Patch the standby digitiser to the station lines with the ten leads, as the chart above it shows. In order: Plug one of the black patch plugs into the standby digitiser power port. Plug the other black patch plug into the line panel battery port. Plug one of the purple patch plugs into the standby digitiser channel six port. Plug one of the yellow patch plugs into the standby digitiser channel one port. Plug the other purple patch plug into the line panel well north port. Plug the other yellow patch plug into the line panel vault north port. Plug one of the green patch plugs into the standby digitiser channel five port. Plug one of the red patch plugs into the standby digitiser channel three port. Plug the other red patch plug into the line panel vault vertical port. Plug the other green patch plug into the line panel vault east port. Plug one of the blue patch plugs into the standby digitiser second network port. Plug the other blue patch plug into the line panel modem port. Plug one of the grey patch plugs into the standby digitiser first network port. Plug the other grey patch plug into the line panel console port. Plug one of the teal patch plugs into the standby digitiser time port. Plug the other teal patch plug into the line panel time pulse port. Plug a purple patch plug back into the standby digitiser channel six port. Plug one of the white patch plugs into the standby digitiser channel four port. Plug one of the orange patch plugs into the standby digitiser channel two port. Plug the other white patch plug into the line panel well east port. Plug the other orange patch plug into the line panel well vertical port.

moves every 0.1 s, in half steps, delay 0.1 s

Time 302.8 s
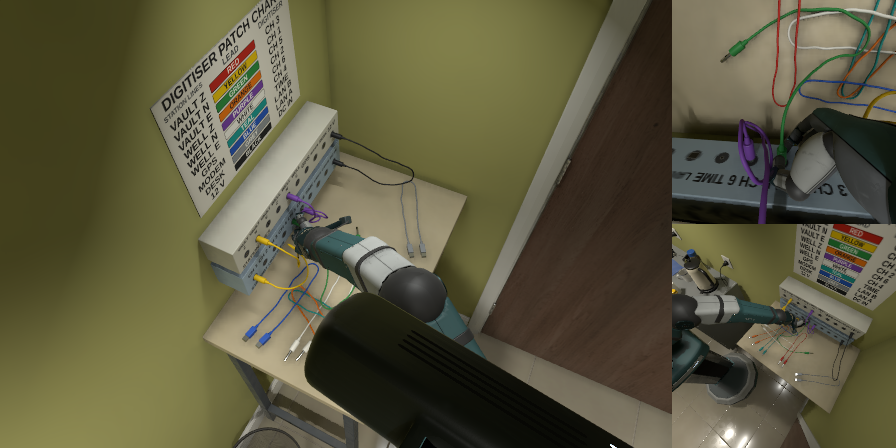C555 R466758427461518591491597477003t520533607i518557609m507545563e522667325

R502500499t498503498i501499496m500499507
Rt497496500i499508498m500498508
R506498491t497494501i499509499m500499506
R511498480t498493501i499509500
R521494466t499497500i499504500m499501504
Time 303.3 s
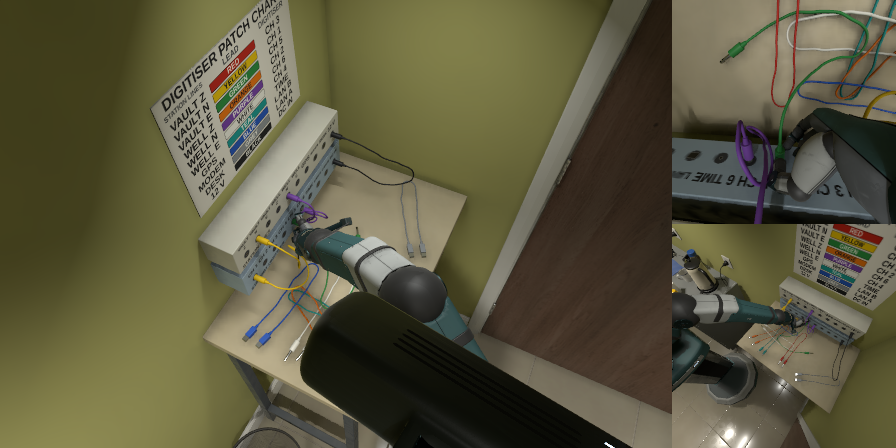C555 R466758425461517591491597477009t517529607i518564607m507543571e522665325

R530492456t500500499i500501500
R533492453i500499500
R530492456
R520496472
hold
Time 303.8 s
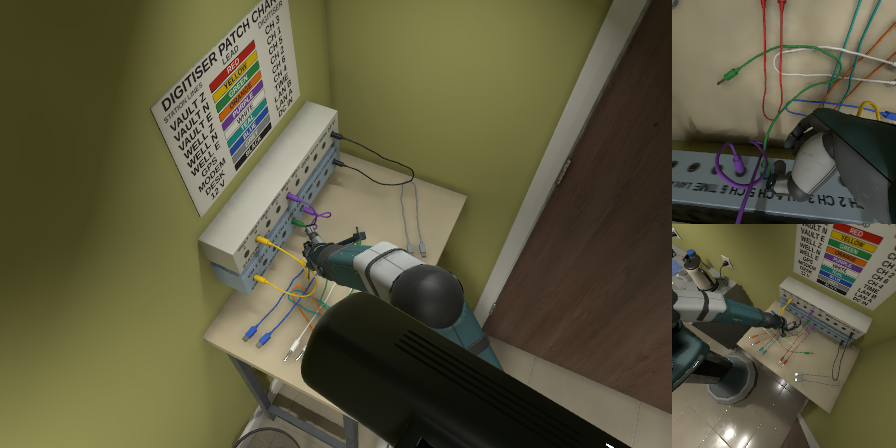C555 R474756414461517591490597477012t517528606i517566607m506544574e525655320

hold
hold
R500498500
R503498497500502500500t499493500i499506500
R521496489498506501500t499491501i499508500
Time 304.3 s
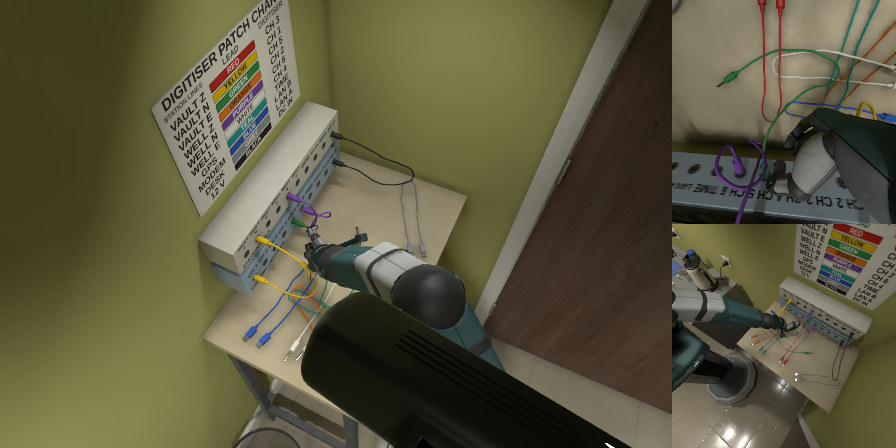C555 R474756413462517591490597477012t517528606i517566607m506544574e526655319

R547494477493510502500
R579490458491516504500t500496500
R603486446486524507500
R614486443483532510500
R618488444482540514500
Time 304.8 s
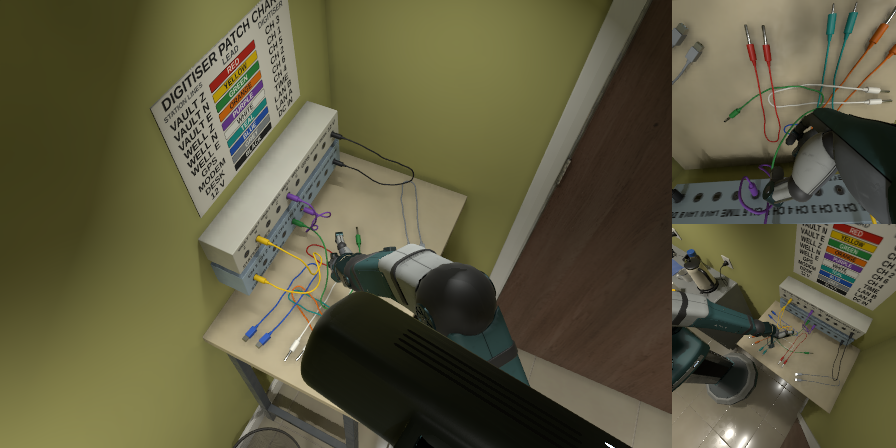C555 R494754403475524594482594471025t517519607i516574608m506544575e533645314

R618492452477554523500
R611494461473568532500
R596500473473578541500
R577506489474586545500
R555510504475588547500
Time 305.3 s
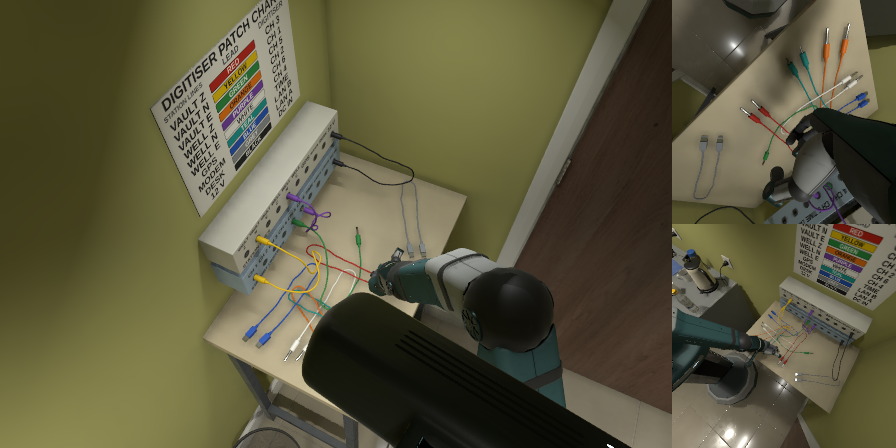C555 R524754392521545587439575475025t517519606i516574608m506544575e545635306

R538510512479588548500
R527512517481586549500
R520516520483584549500
R513520522486584548500
R510524523487586550500
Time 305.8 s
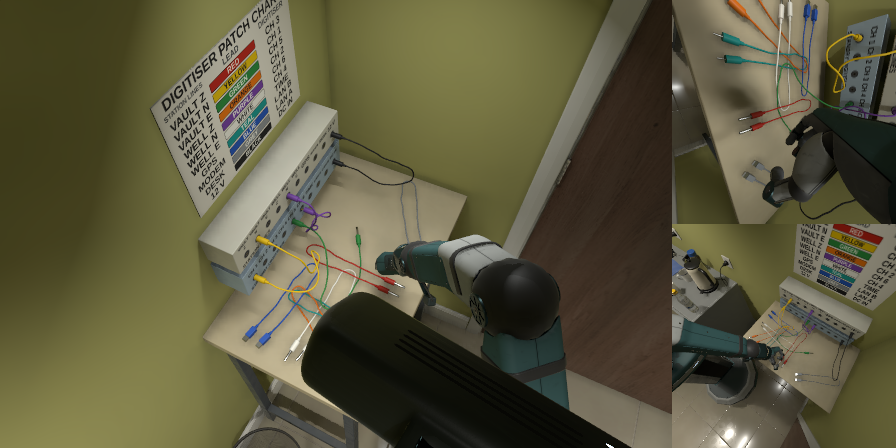C555 R533758394548576543413538530025t517519606i516574608m506544575e548637311

R506534524489584551500
R504544524493580550500
R499560520499566543500
R495574517506548534500
R493568513511524521500
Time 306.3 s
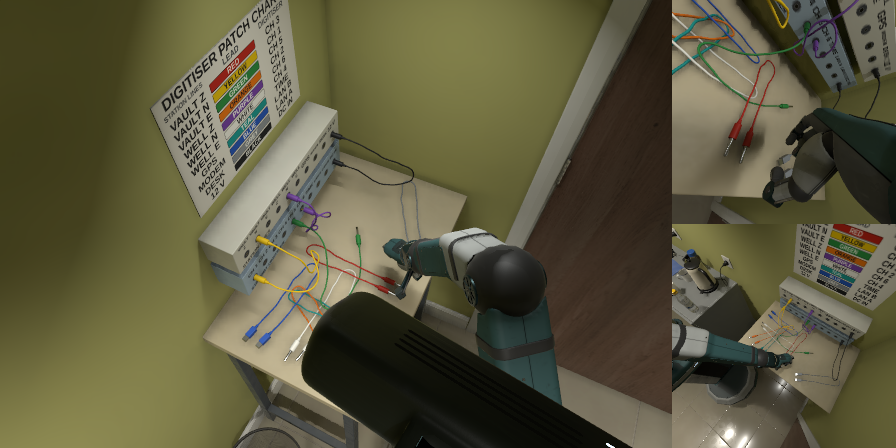C555 R533772399527596508445508583025t517519606i516574608m506544575e549646321

R493550504512508509500
R494526498
hold
hold
R500500500
R498500499502496499500
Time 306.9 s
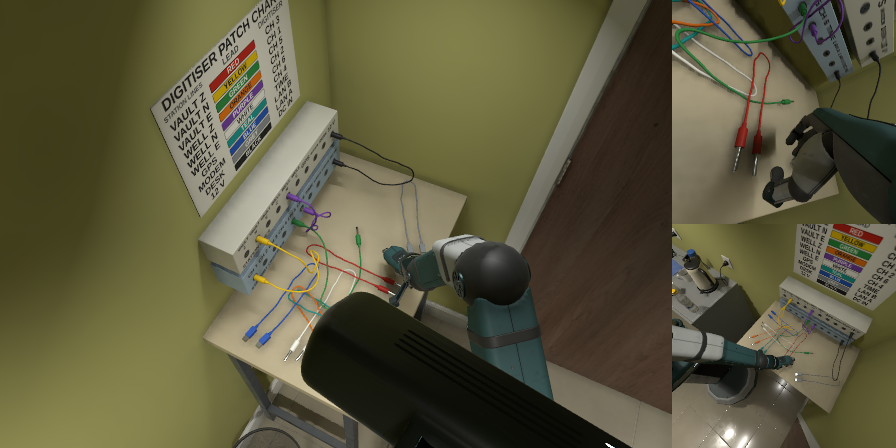C555 R532781400521597512450500587025t517519606i516574608m506544575e548653327

R493504496511484490500
R487508493522470481500
R484510490525464475500
R482510489525462474500
R482510489527464474500
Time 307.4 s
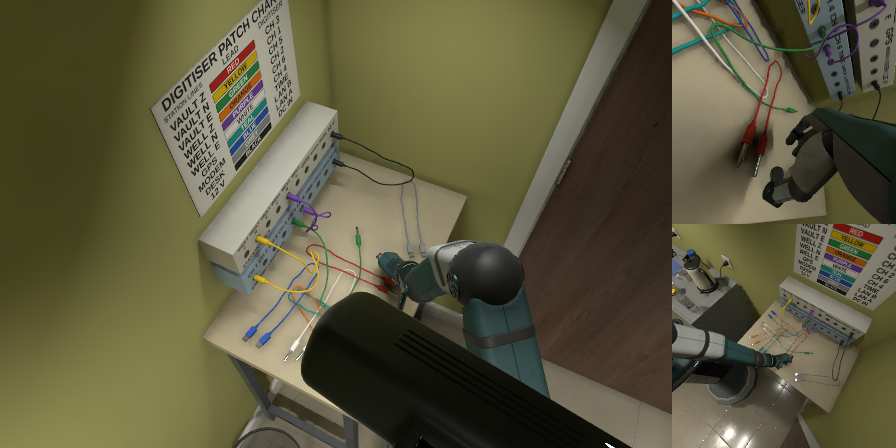C555 R530782400528591530434496575025t517519606i516574608m506544575e546654328

R484510490527466474500
R484510490528468472500
R484512490527470474500
R489514493519482484500
R497518497
